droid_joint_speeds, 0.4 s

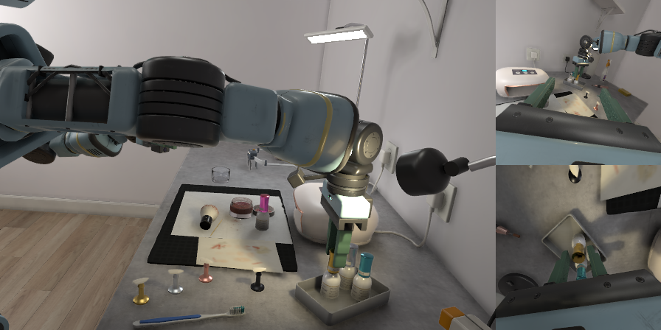R joints -34 108 50 67 -77 77 -146, 489 -637 87, 0 -1 -100, 67 74 -1, 34. L joints 80 3 -60 91 -92 27 -39, 483 -227 204, 8 -100 1, -100 -8 2, 85. Torso joints 343. Camera -94 -929 433, 72 63 -29, 68 -73 7

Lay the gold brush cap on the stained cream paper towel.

[0.19, -0.24, -0.06, 0.47, -0.45, -0.25, 0.32, 0.69, 0.00, 0.00, 0.00, 0.00, 0.00, 0.00, 0.00, 0.23, 0.000]
